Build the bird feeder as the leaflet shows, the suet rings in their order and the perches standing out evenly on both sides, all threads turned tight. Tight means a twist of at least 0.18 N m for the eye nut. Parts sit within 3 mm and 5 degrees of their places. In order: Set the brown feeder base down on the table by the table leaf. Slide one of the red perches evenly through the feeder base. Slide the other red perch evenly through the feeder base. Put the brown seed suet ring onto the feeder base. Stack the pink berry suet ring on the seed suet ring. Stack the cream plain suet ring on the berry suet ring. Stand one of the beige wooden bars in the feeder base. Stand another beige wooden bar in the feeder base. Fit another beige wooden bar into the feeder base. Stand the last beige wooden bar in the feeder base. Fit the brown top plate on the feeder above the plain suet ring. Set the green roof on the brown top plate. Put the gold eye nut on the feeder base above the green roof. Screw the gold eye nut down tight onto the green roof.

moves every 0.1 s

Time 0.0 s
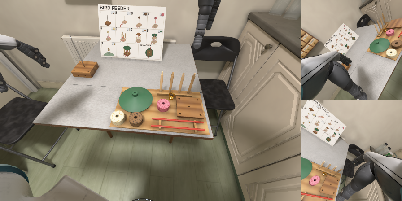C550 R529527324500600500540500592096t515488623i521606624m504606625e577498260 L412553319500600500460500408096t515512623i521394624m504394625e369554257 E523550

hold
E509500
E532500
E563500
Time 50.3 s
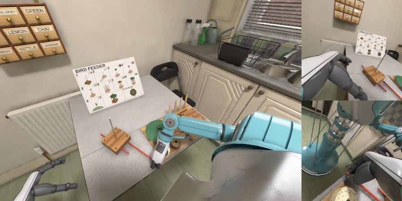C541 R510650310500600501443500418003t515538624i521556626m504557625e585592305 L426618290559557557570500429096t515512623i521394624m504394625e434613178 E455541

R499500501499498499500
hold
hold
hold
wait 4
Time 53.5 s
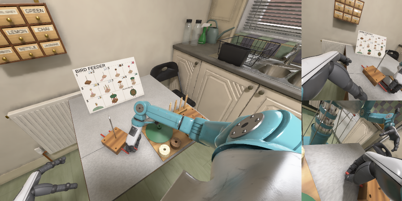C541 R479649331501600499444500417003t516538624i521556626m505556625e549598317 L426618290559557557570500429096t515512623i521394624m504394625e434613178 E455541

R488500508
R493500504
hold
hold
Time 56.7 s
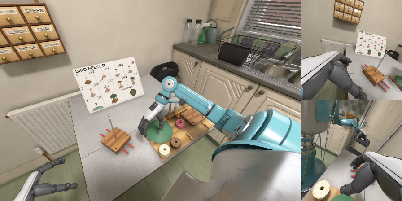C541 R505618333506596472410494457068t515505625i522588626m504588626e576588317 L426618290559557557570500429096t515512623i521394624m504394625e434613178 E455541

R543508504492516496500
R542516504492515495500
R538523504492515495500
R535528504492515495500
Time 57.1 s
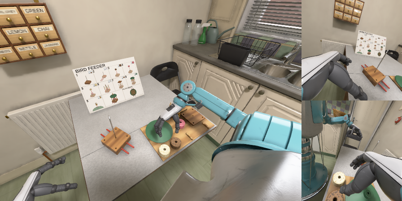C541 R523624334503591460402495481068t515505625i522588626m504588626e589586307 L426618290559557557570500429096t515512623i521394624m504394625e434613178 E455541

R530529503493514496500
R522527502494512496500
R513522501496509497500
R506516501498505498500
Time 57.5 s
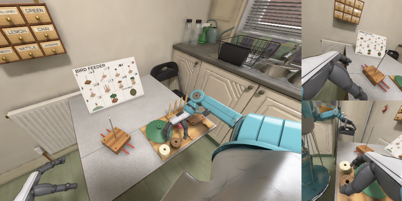C541 R533635335500587451400499499068t515505625i522588626m504588626e592588301 L426618290559557557570500429096t515512623i521394624m504394625e434613178 E455541

R502510501
R500505501
R500502500
hold
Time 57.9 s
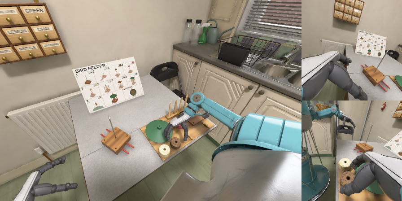C541 R533638335500587450400500501068t515505625i522588626m504588626e591589301 L426618290559557557570500429096t515512623i521394624m504394625e434613178 E455541

hold
hold
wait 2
R499508500
R498516499t500502500i500498500m500497500
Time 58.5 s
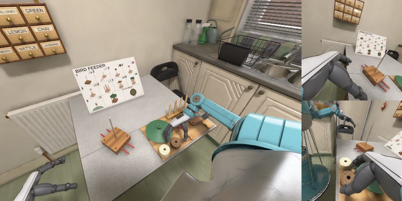C541 R533639335500587451400500501068t515505625i522588626m504588626e591589301 L426618290559557557570500429096t515512623i521394624m504394625e434613178 E455541

R499518499499500500500t500504500i500496500m500495500
R500516499i500496500
R500510500t500503500
R500504500
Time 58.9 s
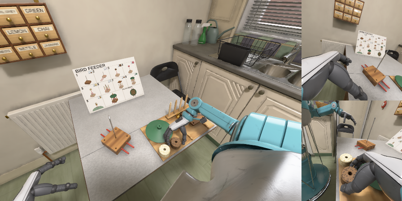C541 R533645335500586450400500501060t515509625i521584626m504584626e589591300 L426618290559557557570500429096t515512623i521394624m504394625e434613178 E455541

Rt500506500i499496500m500497500
Rt500503500i500497500
Rt500503500i500495500m500495500
Rt500504500i500495500m500495500
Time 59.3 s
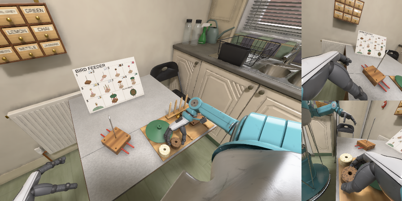C541 R533646335500587450400500501053t515512625i521580626m505580626e589591300 L426618290559557557570500429096t515512623i521394624m504394625e434613178 E455541

Ri500495500m500494500
Rt500499500i500499500m500499500
Rt500505499i500497499m500498499
Rt500511499i500494499m500497499
Rt501515498i500492499m500496499
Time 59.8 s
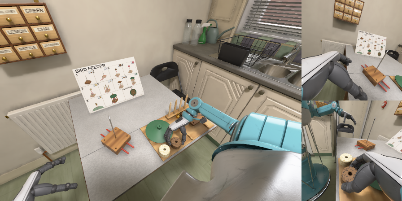C541 R533646335500587450400500501049t515513624i521577625m504578625e589591300 L426618290559557557570500429096t515512623i521394624m504394625e434613178 E455541

hold
R500496500t501514498i499491499m500494499
R500492500m500493499
R500490500
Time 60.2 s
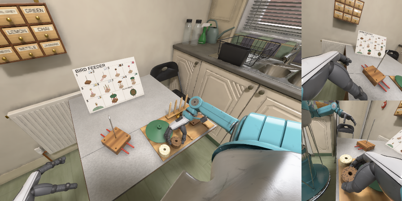C541 R533643335500587450400500501049t515514624i521577625m504578626e589591300 L426618290559557557570500429096t515512623i521394624m504394625e434613178 E455541

R500490500
R500493500
hold
hold
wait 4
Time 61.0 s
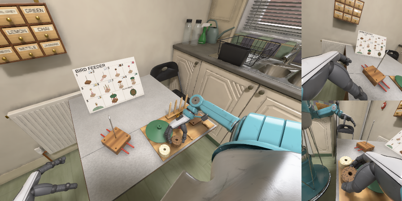C541 R533641335500587450400500501049t515514624i521577625m504577626e590590300 L426618290559557557570500429096t515512623i521394624m504394625e434613178 E455541

R498489500
R494477501
R483468502
R473463502
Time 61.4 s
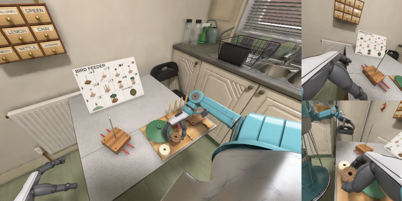C541 R529633335500587450400500501049t515513624i521576625m504577626e591588302 L426618290559557557570500429096t515512623i521394624m504394625e433613178 E455541

R466461502
R463462502
R462462502
R462461502501500501500
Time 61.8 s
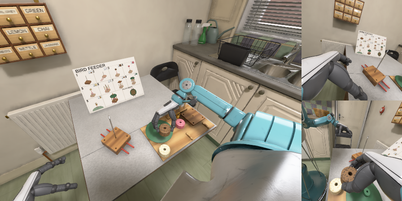C541 R516619336500587450400500500049t515513624i521576625m504577626e586586311 L426618290559557557570500429096t515512623i521394624m504394625e434613178 E455541

R463460502
R464460502e474495524
R462462502
R459465503
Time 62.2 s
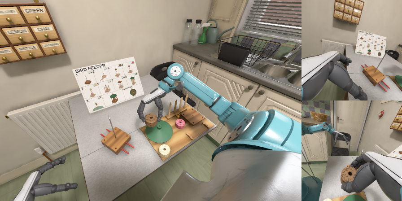C541 R498600337500587451400500500048t515513624i521576625m504577626e575583322 L426618290559557557570500429096t515512623i521394624m504394625e434613178 E455541

R455470503
R452476503
R449484504
R448491504501501502500
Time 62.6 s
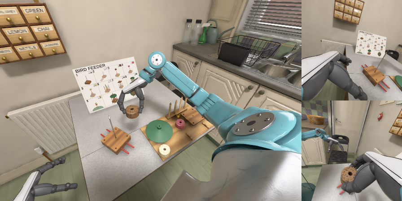C541 R478589339500587451400500500049t515513624i521576625m504577626e555581331 L426618290559557557570500429096t515512623i521394624m504394625e434613178 E455541

R448497504
R450501504
R459505503
R470508502
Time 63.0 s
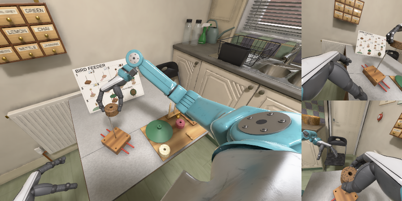C541 R457589341499587451400499501049t515513624i521577625m504577626e537579333 L426618290559557557570500429096t515512623i521394624m504394625e434613178 E455541

R484511502
R494511501
R499508501
hold
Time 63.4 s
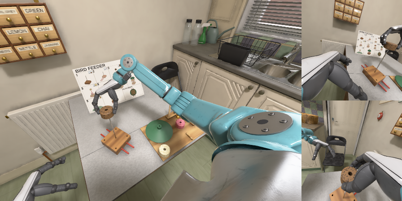C541 R453593341498587451400499501049t515513624i521577625m504577626e534580332 L426618290559557557570500429096t515512623i521394624m504394625e434613178 E455541

R500501500
hold
hold
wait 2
R501504500
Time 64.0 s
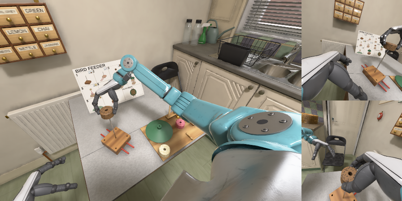C541 R453593341498587451400498501049t515513624i521577625m504577626e534580332 L426618290559557557570500429096t515512623i521394624m504394625e434613178 E455541

R502509500t500514498m500494498
R502513501
R501518501
R500527500
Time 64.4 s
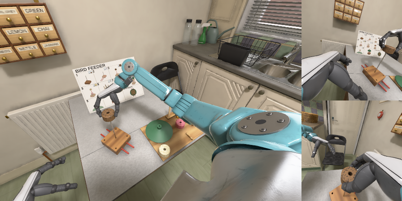C541 R453599342498587451400498501048t515513624i521576625m504577625e535582331 L426618290559557557570500429096t515512623i521394624m504394625e434613178 E455541

R500536499
R500541500
R500544500
R500545500501500499500
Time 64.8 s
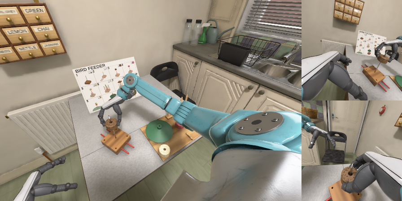C541 R453616341498587451400498501048t515513624i521576625m504577625e536588327 L426618290559557557570500429096t515512623i521394624m504394625e434613178 E455541

R500544500
R500540500
R501535500
R500526500
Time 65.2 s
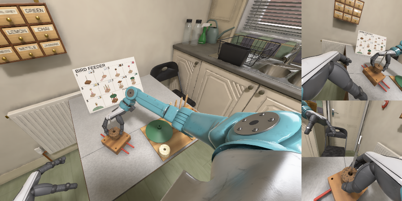C541 R454633341499588452400499501048t515513624i521576625m504577625e534592323 L426618290559557557570500429096t515512623i521394624m504394625e434613178 E455541

R500517500
R500509500
hold
hold
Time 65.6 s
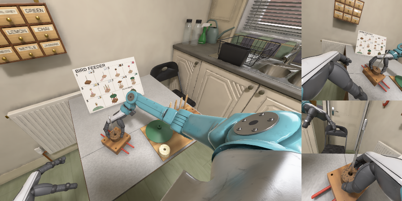C541 R454638342499588452400499501048t515513624i521576625m504577625e533593322 L426618290559557557570500429096t515512623i521394624m504394625e434613178 E455541

hold
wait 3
R500500500t500507500i500496500m500497500
Rt499500500i500499500m500499500
Rt500499500i500501500m500501500
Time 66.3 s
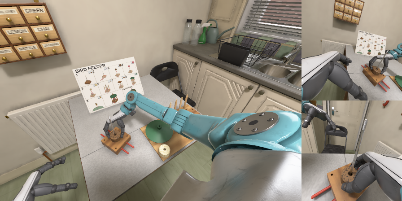C541 R454638342499588452400499501050t514512624i521577626m504578626e533593322 L426618290559557557570500429096t515512623i521394624m504394625e434613178 E455541

Rt500499500i500502500m500502500
Rt500499500i500503500m500503500
Rt500498500i500503500m500503500
Rt501494500i500507500m500507500
Rt501496500
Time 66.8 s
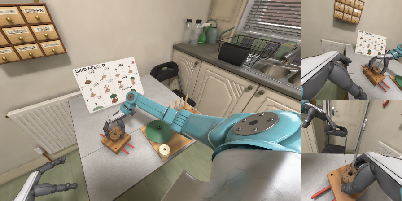C541 R454638342499588452400499501061t515508624i521583626m504584626e533593322 L426618290559557557570500429096t515512623i521394624m504394625e434613178 E455541

Ri500505500
hold
R500495503
R500486508t500501500
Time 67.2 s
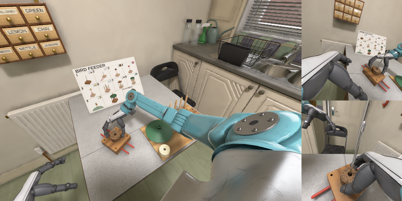C541 R454637342499588452400499501065t515507624i521586626m504586626e533592323 L426618290559557557570500429096t515512623i521394624m504394625e434613178 E455541

R501480512t500499500i500502500m500502500
R502480512
R509482513499502500500
R520482516499505500500t500499500
